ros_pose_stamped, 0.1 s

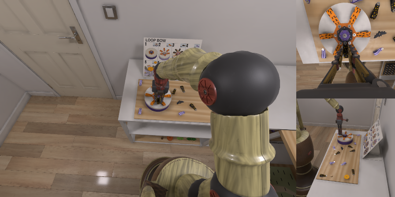R 461 297 111, 0 0 -100, 29 -96 0, 17. Base. Camera 39 218 849, 48 17 -86, 34 -94 0
pose: {position: {x: 0.4609, y: 0.2969, z: 0.1106}, orientation: {x: -0.989, y: -0.146, z: -0.002, w: 0.001}}
gripper: {position: 0.0166}
base: {forward: 0.0000, left: 0.0000, turn_left: 0.000}

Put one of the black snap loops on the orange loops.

pose: {position: {x: 0.4607, y: 0.2975, z: 0.1029}, orientation: {x: -0.989, y: -0.145, z: -0.002, w: 0.000}}
gripper: {position: 0.0114}
